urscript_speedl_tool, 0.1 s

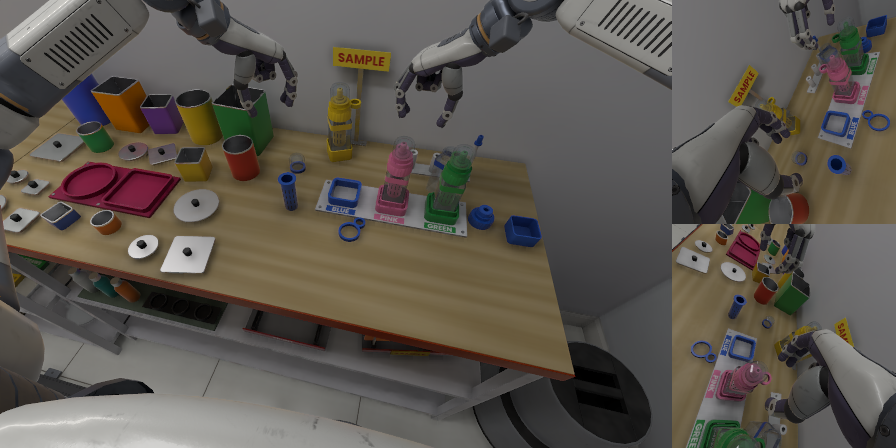R 154 299 484, 0 100 0, -86 0 51, 53, tips 15 13 124, 24 81 125, 6 81 126, -10 40 63, -22 39 56. L -116 286 496, 0 100 1, -80 0 -60, 52, tips 15 -13 124, 24 -80 125, 7 -80 125, -10 -40 66, -21 -39 59. Base. Camera 530, 0 78 62, 100 0 0

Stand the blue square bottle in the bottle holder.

speedl(in_tool([-0.136, -0.107, 0.116, 0.00, -0.01, -0.21]), a=5) # right
rq_move(114) # right
set_thumb([0.000, 0.000, 0.000]) # right
set_index([0.000, 0.000, 0.000]) # right
set_middle([0.000, 0.000, 0.000]) # right
set_ring([0.001, 0.001, 0.010]) # right
set_little([0.000, 0.000, 0.000]) # right
speedl(in_tool([0.000, 0.000, 0.000, 0.00, 0.00, 0.00]), a=5) # left
rq_move(118) # left
set_thumb([0.000, 0.000, 0.000]) # left
set_index([0.000, 0.000, 0.000]) # left
set_middle([0.000, 0.000, 0.000]) # left
set_ring([0.000, 0.000, 0.000]) # left
set_little([0.000, 0.000, 0.000]) # left
set_base([0.000, 0.000, 0.00])
